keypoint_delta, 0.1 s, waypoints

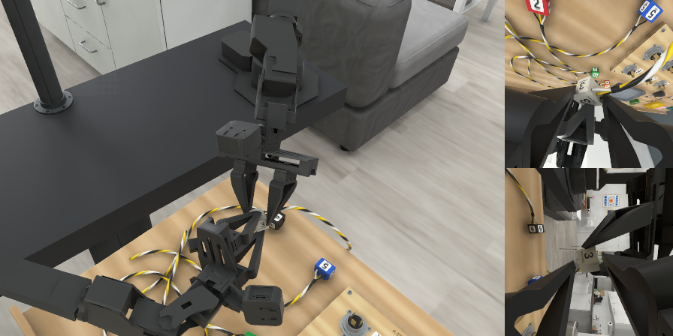R 16 569 421, 56 9 82, -15 -97 21, 34. L 15 560 435, -13 79 -60, 85 -21 -48, 33. Camera 1539, 1 72 69, 100 -1 0

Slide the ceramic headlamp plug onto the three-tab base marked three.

R497505500500501499500501499 L500500500492502505509498496
